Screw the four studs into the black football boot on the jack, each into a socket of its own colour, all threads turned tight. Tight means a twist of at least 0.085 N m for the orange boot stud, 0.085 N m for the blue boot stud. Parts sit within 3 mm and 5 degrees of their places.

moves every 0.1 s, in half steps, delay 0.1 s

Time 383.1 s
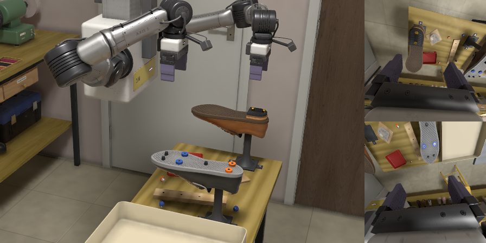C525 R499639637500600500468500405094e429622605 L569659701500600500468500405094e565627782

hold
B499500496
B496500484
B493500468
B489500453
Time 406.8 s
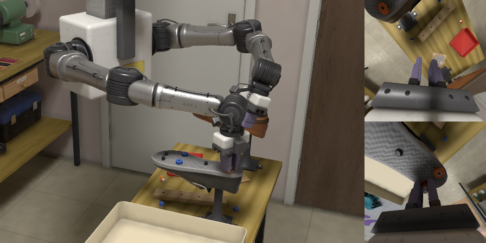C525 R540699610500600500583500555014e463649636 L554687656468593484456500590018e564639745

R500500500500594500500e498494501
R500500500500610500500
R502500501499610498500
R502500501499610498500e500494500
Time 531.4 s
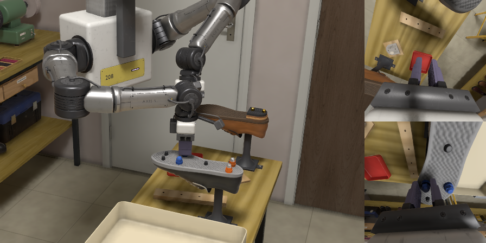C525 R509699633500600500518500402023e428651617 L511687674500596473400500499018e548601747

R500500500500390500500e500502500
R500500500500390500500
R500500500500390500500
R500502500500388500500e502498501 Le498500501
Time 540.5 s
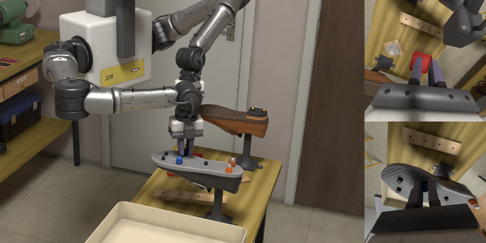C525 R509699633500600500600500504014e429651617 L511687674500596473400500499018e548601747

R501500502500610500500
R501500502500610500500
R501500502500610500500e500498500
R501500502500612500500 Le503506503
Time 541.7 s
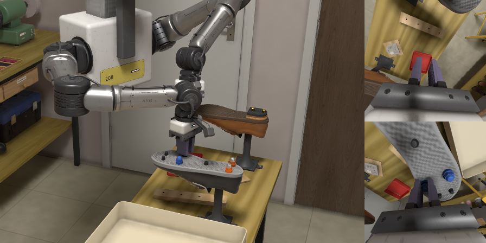C525 R509699633500600500422500437014e429650617 L511687674500596473400500499018e549602747

R501498502500610500500
R501498502500610500500e500496500
R501498502500612500500
R501498502500612500500e502490501
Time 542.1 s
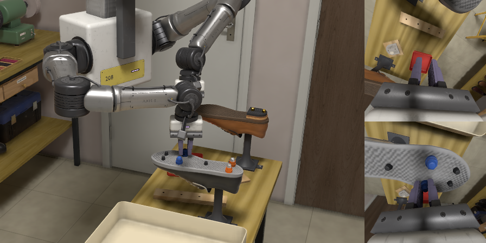C525 R509699633500600500401500515014e429649617 L511687674500596473400500499018e549601747

R501498502500606500500
R501498502500590500500
R501498502500568500510
R501498502500538500509
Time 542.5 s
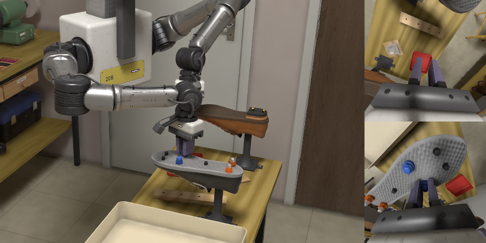C525 R509699633500600500436500577014e429649617 L511687674500596473400500499018e549602747

hold
hold
hold
R500500500
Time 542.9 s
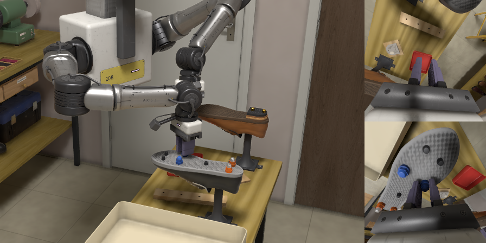C525 R509699633500600500445500583023e429649617 L511687674500596473400500499018e549602747

R500500500500492500500
R500500500500454500500
R500500500500412500500e500498500
R500500500500394500500
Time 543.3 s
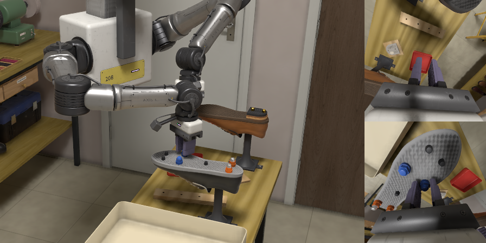C525 R509699633500600500427500568023e429649617 L511687674500596473400500499018e549602747

R502500499500390500500
R500502500500388500500e500500500
R500500500500388500500
R499500498500390500500
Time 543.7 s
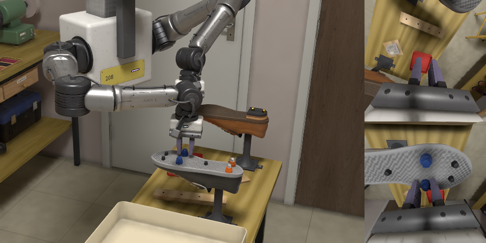C525 R509699633500600500400500491023e429649617 L511687674500596474400500499018e549602747

R500500500500390500500
R500500500500390500500e500500500
R500500500500390500500
R500500500500390500500
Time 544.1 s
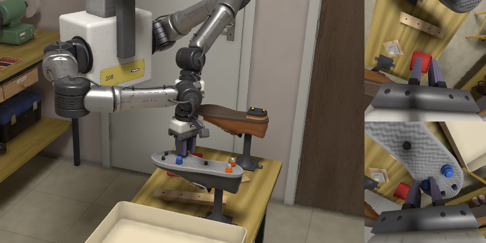C525 R509699633500600500439500421023e429650617 L511687674500596473400500499018e549602747

R500500500500388500500e500500500
R500500500500388500500
R500500500500390500500
R500500500500390500500
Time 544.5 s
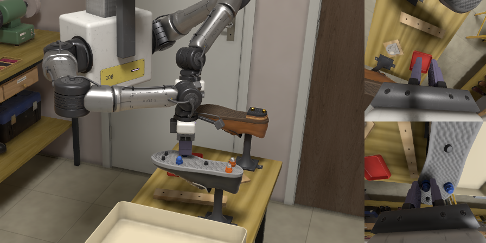C525 R509699633500600500518500402023e429651617 L511687674500596473400500499018e549602747

R500500500500390500500e500500500
R500500500500388500500
R500500500500388500500
R500500500500390500500e500502500
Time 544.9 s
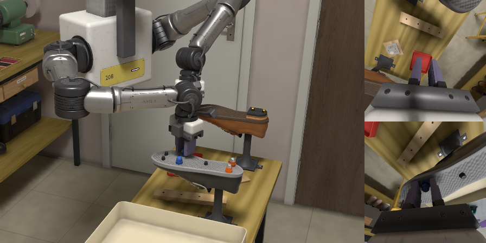C525 R509699633500600500585500447023e429651617 L511687674500596473400500499018e549601747

R500500500500390500500
R500500500500390500500e500496500 Le498500501
R500500500500390500500
R500498500500388500500
